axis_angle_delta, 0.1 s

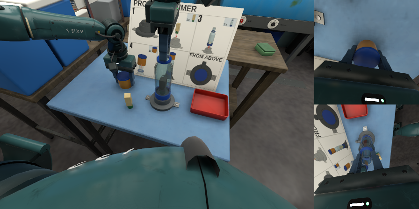R 440 80 973, 0 0 -100, -100 -1 0, 29. L 498 261 780, 0 0 -100, 0 100 0, 58. Base. Head 14 51. Camera 102 18 1170, 61 15 -78, 24 -97 0

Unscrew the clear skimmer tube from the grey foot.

right position: 0.2 0.0 0.0; rotation: 0.43 -0.58 -0.69 0.1; gripper: 1.7
left position: 0.1 0.0 0.0; rotation: -0.90 0.05 -0.43 0.1; gripper: 7.6
base: 0.0 0.0 0.0
